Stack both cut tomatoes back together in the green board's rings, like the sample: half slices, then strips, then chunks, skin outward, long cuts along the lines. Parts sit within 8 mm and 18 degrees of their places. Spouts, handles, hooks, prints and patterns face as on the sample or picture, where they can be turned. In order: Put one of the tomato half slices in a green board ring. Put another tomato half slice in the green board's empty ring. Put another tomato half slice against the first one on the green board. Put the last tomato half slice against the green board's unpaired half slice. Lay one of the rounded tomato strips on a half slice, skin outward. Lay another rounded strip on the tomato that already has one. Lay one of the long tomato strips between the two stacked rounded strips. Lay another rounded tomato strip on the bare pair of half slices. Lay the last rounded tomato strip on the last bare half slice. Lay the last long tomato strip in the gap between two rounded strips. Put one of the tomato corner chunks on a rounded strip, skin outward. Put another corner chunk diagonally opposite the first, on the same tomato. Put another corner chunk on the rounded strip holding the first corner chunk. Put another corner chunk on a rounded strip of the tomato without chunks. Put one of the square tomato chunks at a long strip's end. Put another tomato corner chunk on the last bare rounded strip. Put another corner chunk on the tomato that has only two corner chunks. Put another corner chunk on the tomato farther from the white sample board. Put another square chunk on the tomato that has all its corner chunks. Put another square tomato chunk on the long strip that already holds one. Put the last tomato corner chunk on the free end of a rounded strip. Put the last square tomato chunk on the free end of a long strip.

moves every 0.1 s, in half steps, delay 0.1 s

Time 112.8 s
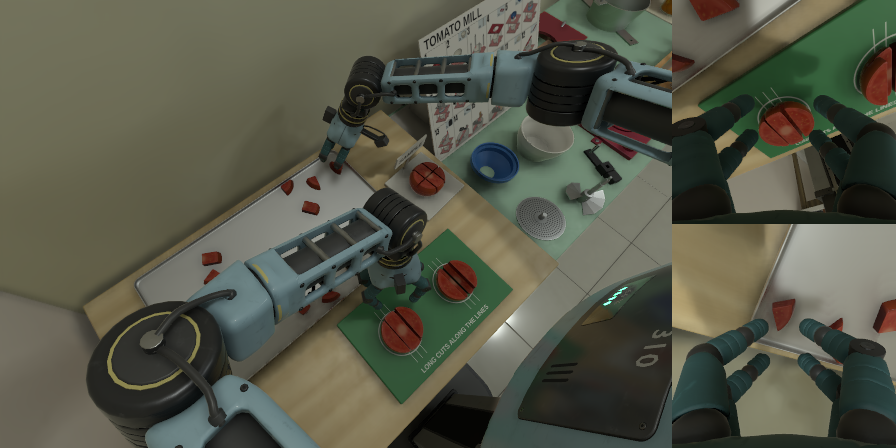C565 R503661371476597502462492408026t519479631i519521631m481521631r481478631e584583345 L526653288514597481599488512050t518533631i519467631m481467631r481533631e469574251

L320536484524588508500
L325540485520586510500
L334538486517580510500
L360526488514568511500
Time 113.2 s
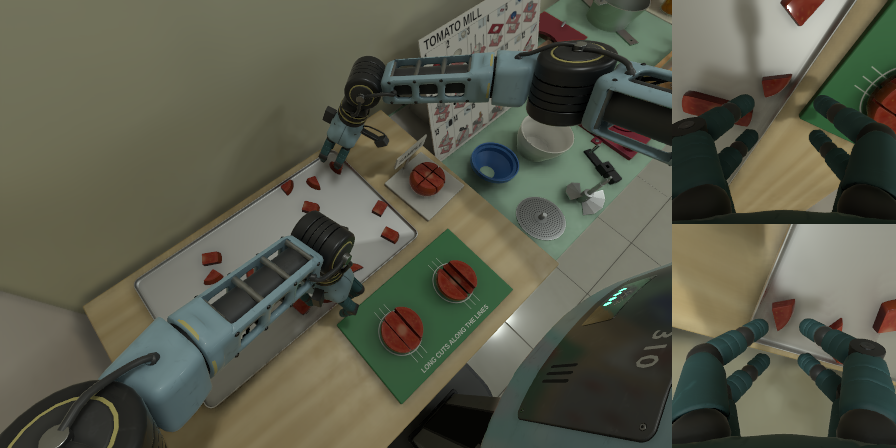C565 R503661371476597502462492408026t519479631i519521631m481521631r481478631e584583345 L501658287505599489594491468050t518533631i519467631m481467631r481533631e460569235

L391516489510554510500
L433508493507534508500
hold
hold
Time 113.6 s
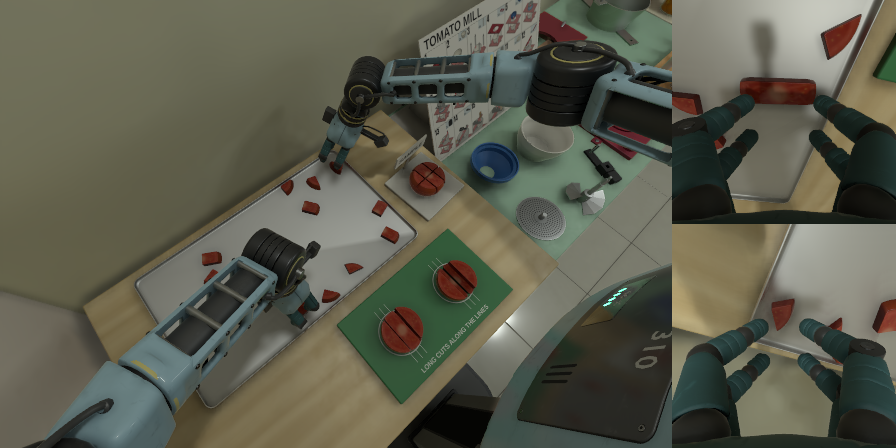C565 R502661371476597502462492408026t519479631i519521631m481521631r481478631e584583345 L481662285498600495579499439050t518533631i519467631m481467631r481533631e457568227

L498498499
hold
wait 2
L500514500t500506500i500494500m500494500r500506500e503502512
L499530502t500515500i500485500m500485500r500515500
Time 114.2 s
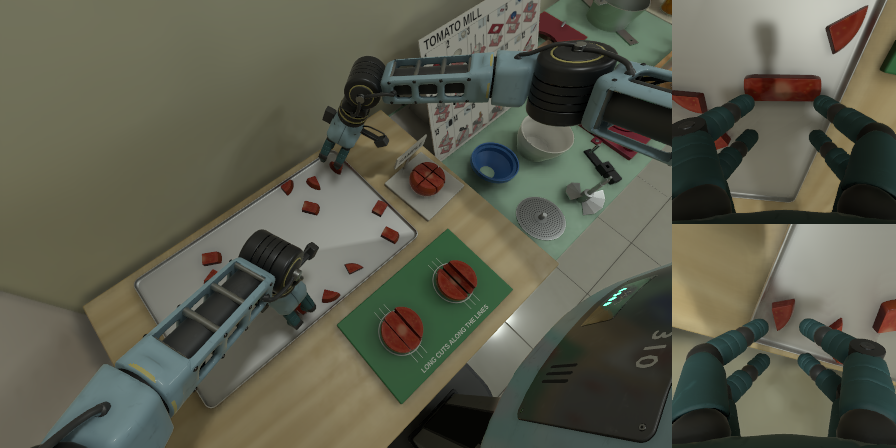C565 R502661371476597502462492408026t519479631i519521631m481521631r481478631e584583345 L479662285497600496577500437050t518533631i519467631m481467631r481533631e457567226

L499538502499502502500
L500534500
L501524498
L501516498
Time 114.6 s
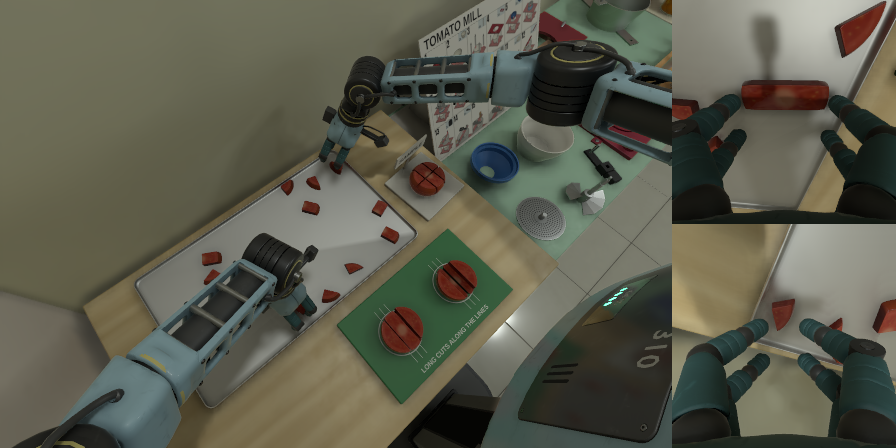C565 R503661371476597502462492408026t519479631i519521631m481521631r481478631e584583345 L479667286497600496577500436077t518547631i519454631m481454631r481546631e458569228

hold
hold
hold
hold
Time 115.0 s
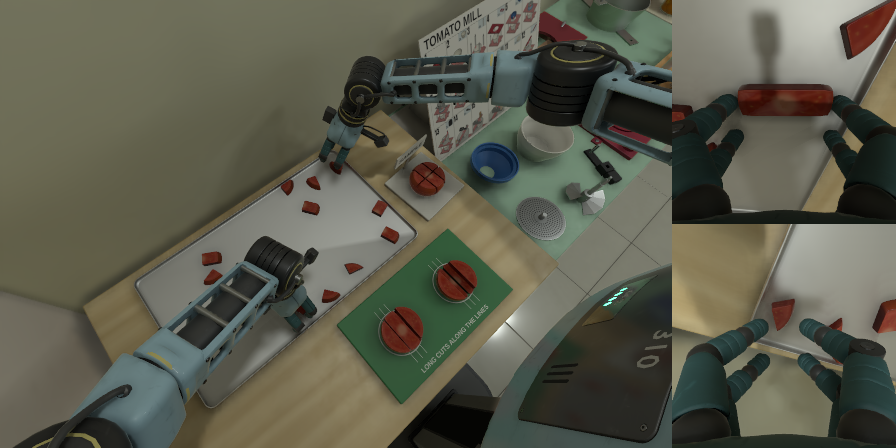C565 R503661371476597502462492408026t519479631i519521631m481521631r481478631e584583345 L479669286496600496577500436080t518548631i519452631m481452631r481547631e458570229

L503498500500498500500t500495500i500506500m500505500r500495500
hold
Lt500495500m500505500r500495500
Lt500499500i500501500m500505500r500495500
Lt500498500i500503500m500502500r500497500
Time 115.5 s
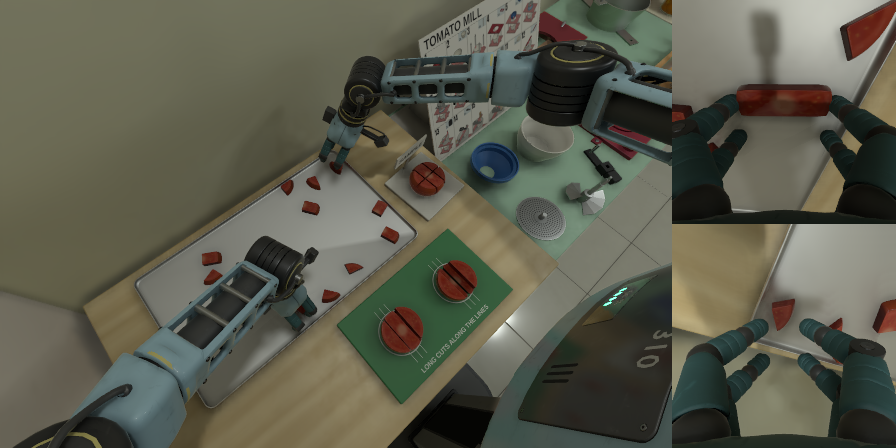C565 R503661371476597502462492408026t519479631i519521631m481521631r481478631e584583345 L479669286497600496577500436073t518545631i519455631m481456631r481543631e458570229

Lt500496500i500506500m500504500r500496500
L501496498i500507500m500504500r500496500
L501492498t500495500
L501478498i500507500
L506462499
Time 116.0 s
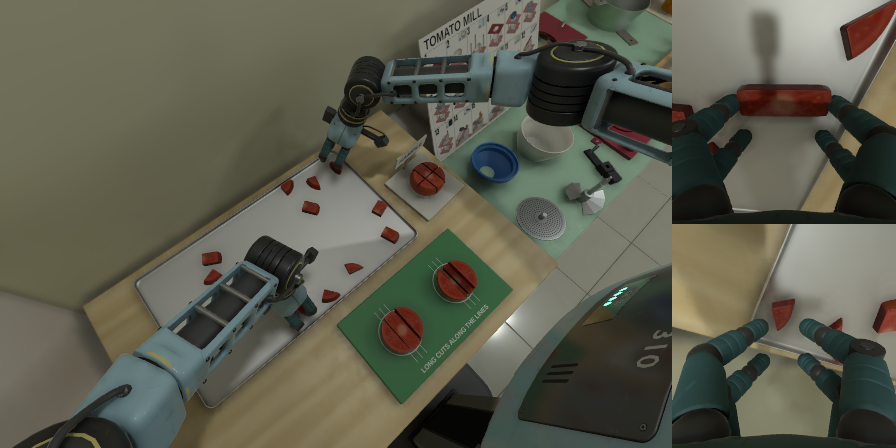C565 R503661371476597502462492408026t519479631i519521631m481521631r481478631e584583345 L479669286497600496577500437072t518544631i519456631m481461631r481538631e458570229

L523448499
L548440503500502500500
L588444508500506500500
L626452514500508500500
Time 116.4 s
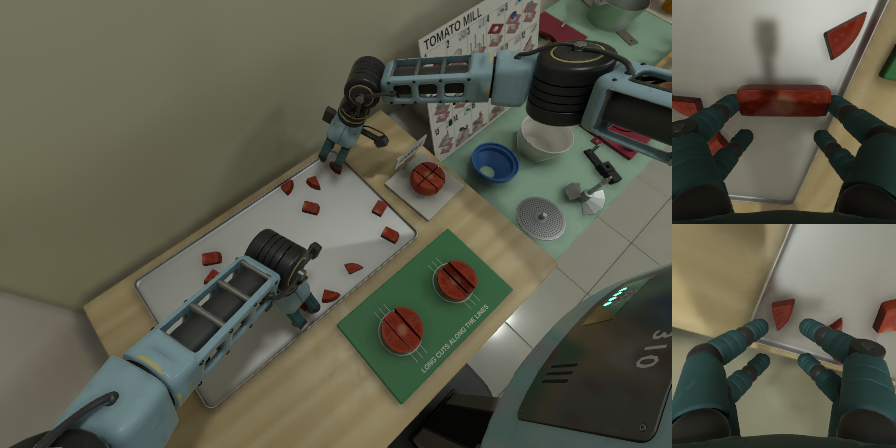C565 R502661371477597502462492408026t519479631i519521631m481521631r481478631e584583345 L481662286497600496577500436071t518543631i519456631m481462631r481538631e457567228

L657468517500510500500
L673482518500510500500
L680494519501510498500e560522614
L684500517501510498500e576528619
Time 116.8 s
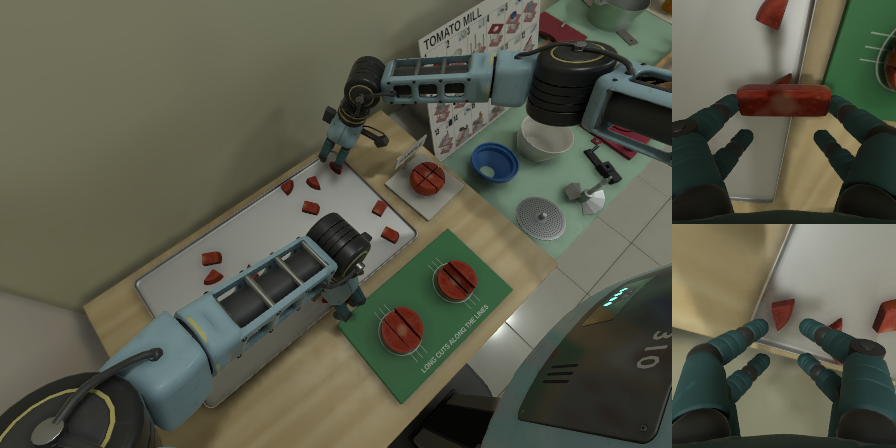C565 R503661371477597502462492408026t519479631i519521631m481521631r481478631e584583345 L500656288496600496574500433071t518543631i519456631m481462631r481538631e461567239

L684506517501510498500e592538615
L684510517501510498500
L679512518501510498500
L670510516501510498500
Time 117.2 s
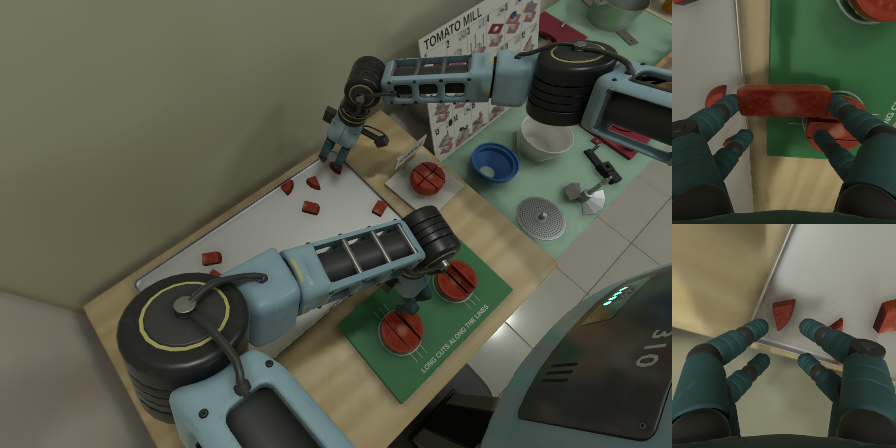C565 R503661372476597502462492408026t519479631i519521631m481521631r481478631e584583345 L534656292495600496570501428071t518543631i519456631m481462631r481538631e475573258

L642508513501510498500
L610504509501508498500
L566502504
L532500501
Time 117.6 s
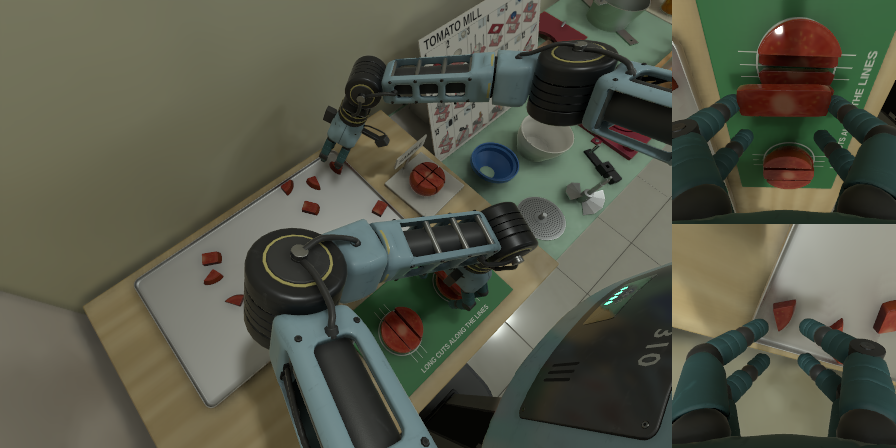C565 R503661372476597502462492408026t519479631i519521631m481521631r481478631e584583345 L556658294495600496566500425071t518543631i519456631m481462631r481538631e494579270

hold
hold
L501498498501500498500
hold
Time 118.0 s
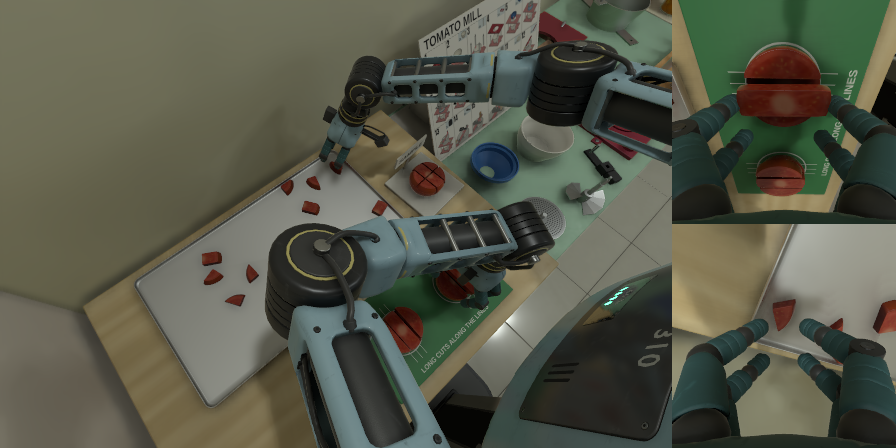C565 R503661372476597502462492408026t519479631i519521631m481521631r481478631e584583345 L562658295496600497565500424071t518543631i519456631m481462631r481538631e497579272

hold
R495498496501498498500t500501500i500499500m500498500r500502500 L500502497
R490500497m500499500r500501500
R488510496 L498504496
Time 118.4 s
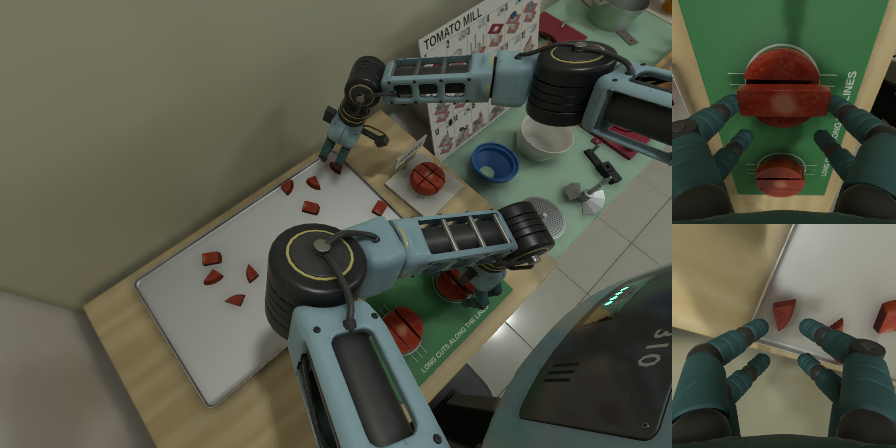C565 R503661372477597502462492408026t519479631i519521631m481521631r481478631e584583345 L563658295496600497565500424071t518543631i519456631m481462631r481538631e497579271

R492520497502498501500 L498504496500502500500
R498526496 L498504496
R501522496t500499500 L500504497
R500514490 L500504497
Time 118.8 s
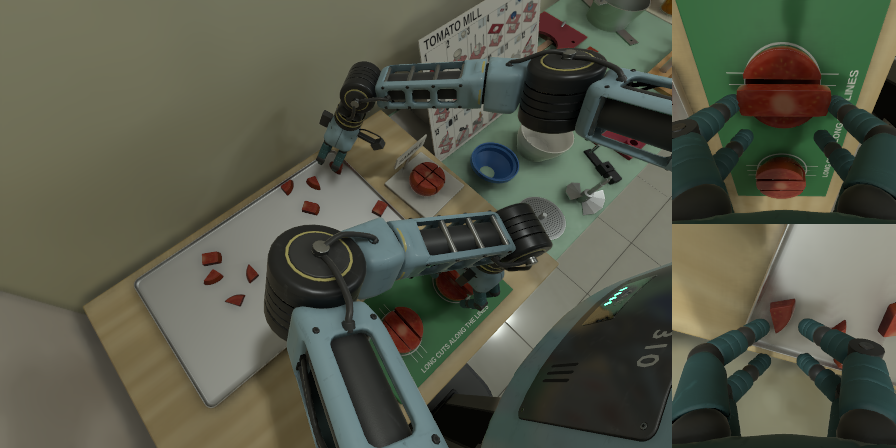C565 R501664372477597502463493407024t519480631i519520631m481520631r481479631e581584343 L562659295496600497565500424071t518543631i519456631m481462631r481538631e497580271

R496506482 L500504497
R494502478 L498504496
R494500481 L498504496
R499500492 L498504496
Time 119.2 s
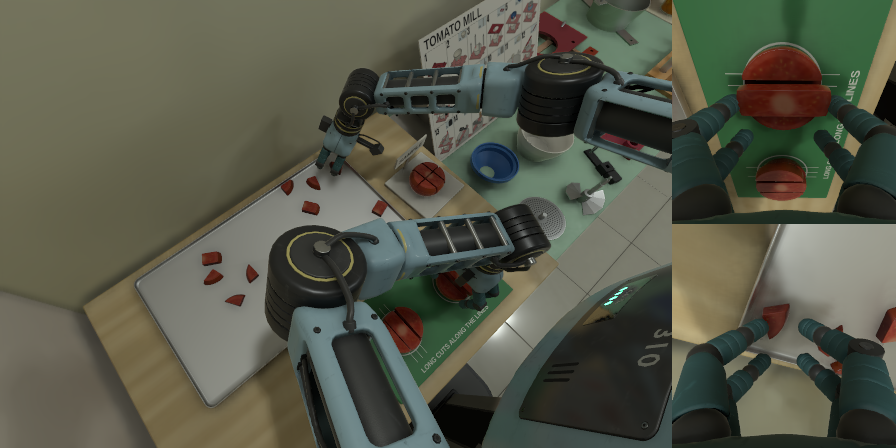C565 R500666369476597502463493407025t519479631i519520631m481520631r481479631e581585342 L562660295496600497565500424071t518543631i519456631m481462631r481538631e497580271

R502502501 L500506497500502500500
R504506505 L500514497
R505508504 L500520497
R503508500 L500520497
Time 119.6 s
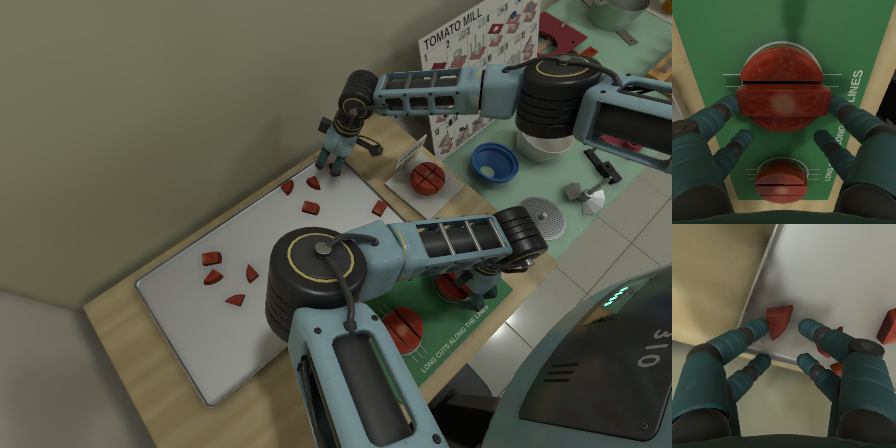C565 R500667370476597502463493407025t519479631i519520631m481520631r481479631e580586342 L562661295496600497564500423071t518543631i519456631m481462631r481538631e497581271

L500514497
R501502498 L502508497
hold
hold
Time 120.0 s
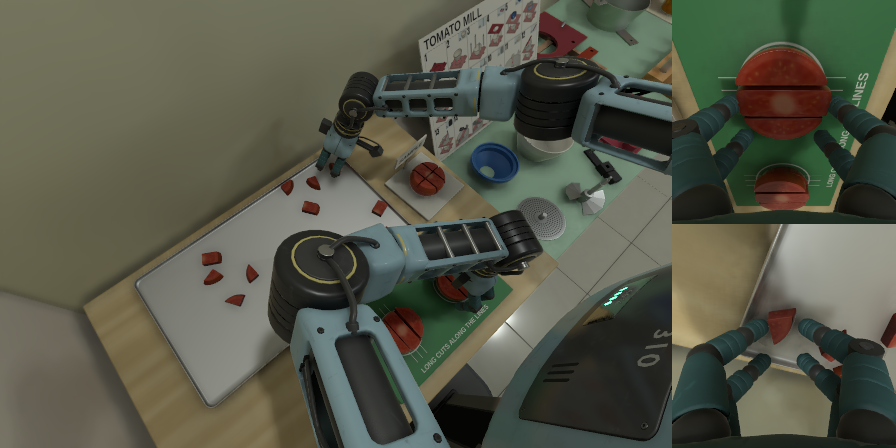C565 R500668370476597502463493407025t519479631i519520631m481520631r481479631e580586341 L562664295496600497564500423071t518543631i519456631m481462631r481538631e498582271

L500500497
hold
R501498496
hold
Rt500505500i500496500m500495500r500505500 Lt500497500i500505500
Lt500499500i500502500
Rt500505500i500496500m500495500r500505500 L501498498500498500500t500501500i500499500m500499500r500501500
